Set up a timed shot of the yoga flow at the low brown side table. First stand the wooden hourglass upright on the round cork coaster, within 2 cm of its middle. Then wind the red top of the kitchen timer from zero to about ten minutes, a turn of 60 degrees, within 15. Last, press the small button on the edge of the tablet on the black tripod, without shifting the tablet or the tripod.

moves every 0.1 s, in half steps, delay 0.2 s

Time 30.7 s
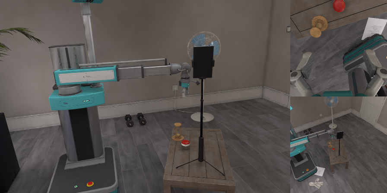C519 R561619610500600500455500411069e536571609

R500490500e500490500
hold
hold
hold
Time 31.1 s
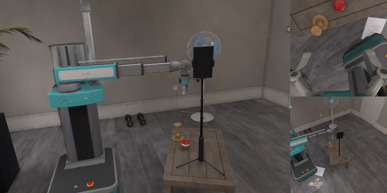C519 R561615610500600500455500411069e536567609

R500498500
R500492500
R500486500e500486500
R498478500e500480500
R500472500e500472500
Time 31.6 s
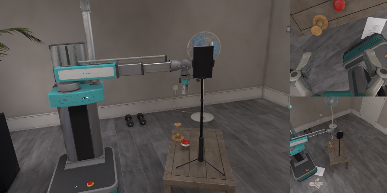C519 R561614610500600500455500411069e536566609

R500466500e500466500
R500460500e500462500
R500452500e500458500
R500446500e500456500
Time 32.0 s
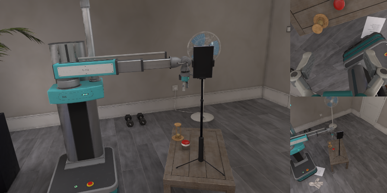C519 R561608610500600500455500411069e536560609

R500442500e500456500
R500442500e500456500
R500442500e500456500
R500444500e500456500
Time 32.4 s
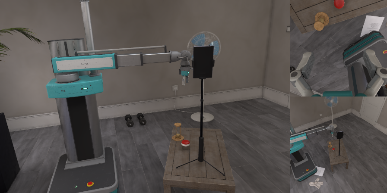C519 R561598610500600500455500411069e536551609

R500442500e500456500
R500442500e500456500
R500444500e500456500
R500444500e500456500
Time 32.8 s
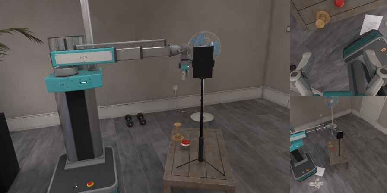C519 R561589610500600500455500411069e536541609

R498444500e500456500
R498442500e500456498
R500442498e500456498
R500442498e502456498
